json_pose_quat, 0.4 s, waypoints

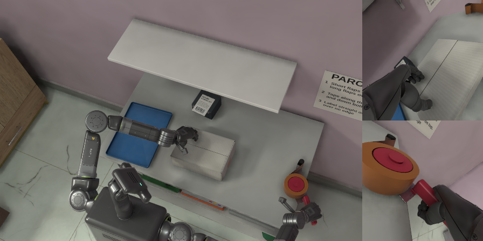R 423 -680 -26, 16 -5 -99, 78 -61 15, 0, tips 21 47 115, 20 40 95, 5 32 81, -8 25 78, -18 27 84. L 514 -62 119, 0 0 -100, -90 43 0, 59, tips 15 -10 125, 21 -84 125, 4 -84 125, -12 -85 121, -27 -87 109. Base. Camera -232 -532 1856, 42 28 -86, 37 -92 -11
{"right": {"position": [0.423, -0.680, -0.026], "rotation": [0.057, 0.895, 0.438, 0.060], "gripper": 0.000, "thumb": [0.021, 0.047, 0.115], "index": [0.020, 0.040, 0.095], "middle": [0.005, 0.032, 0.081], "ring": [-0.008, 0.025, 0.078], "little": [-0.018, 0.027, 0.084]}, "left": {"position": [0.514, -0.062, 0.119], "rotation": [0.002, -0.536, 0.844, -0.001], "gripper": 0.059, "thumb": [0.015, -0.010, 0.125], "index": [0.021, -0.084, 0.125], "middle": [0.004, -0.084, 0.125], "ring": [-0.012, -0.085, 0.121], "little": [-0.027, -0.087, 0.109]}, "base": [0.000, 0.000, 0.000]}

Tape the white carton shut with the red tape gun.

{"right": {"position": [0.422, -0.680, 0.000], "rotation": [0.055, 0.895, 0.438, 0.057], "thumb": [0.025, 0.074, 0.098], "index": [0.019, 0.035, 0.085], "middle": [0.006, 0.030, 0.072], "ring": [-0.009, 0.024, 0.071], "little": [-0.015, 0.027, 0.079]}, "left": {"position": [0.515, -0.061, 0.115], "rotation": [0.002, -0.536, 0.844, 0.000], "middle": [0.004, -0.084, 0.126], "ring": [-0.013, -0.085, 0.121]}}
